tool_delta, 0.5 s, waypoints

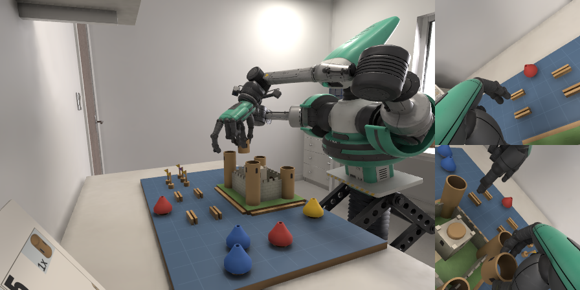R 89 157 941, 0 100 1, -79 0 -61, 37, tips 15 17 125, 24 69 125, 6 69 126, -10 43 56, -22 41 51. L 35 142 771, 2 100 -3, 87 0 50, 80, tips 15 1 124, 24 -94 126, 6 -94 126, -10 -40 63, -21 -39 57. Base. Camera 347, 0 18 98, 100 3 0

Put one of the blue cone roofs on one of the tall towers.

R594541502499500503485t500509499i499495499m500495499r500500500l501499501 L382431525500502534500t500500500i499500499m500500500r500500503l500500502 B500500500
